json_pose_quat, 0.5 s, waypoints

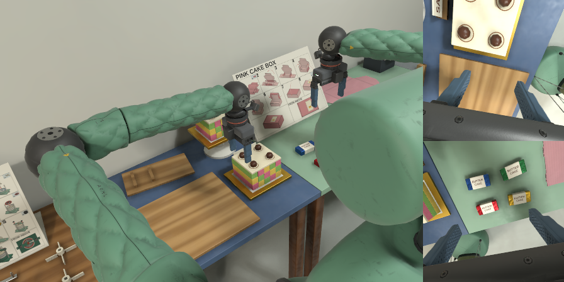R 795 -424 1023, 0 0 -100, 11 -99 0, 110. L 733 -50 966, 1 0 -100, -98 -19 0, 72. Camera -81 269 1642, 79 -22 -58, -35 -93 -12
{"right": {"position": [0.795, -0.424, 1.023], "rotation": [0.000, -0.998, -0.057, 0.000], "gripper": 0.110}, "left": {"position": [0.733, -0.050, 0.966], "rotation": [0.001, -0.771, 0.637, -0.003], "gripper": 0.072}}

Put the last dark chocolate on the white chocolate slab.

{"right": {"position": [0.794, -0.425, 1.023]}, "left": {"position": [0.642, -0.006, 0.984], "rotation": [-0.002, -0.771, 0.637, 0.001], "gripper": 0.080}}
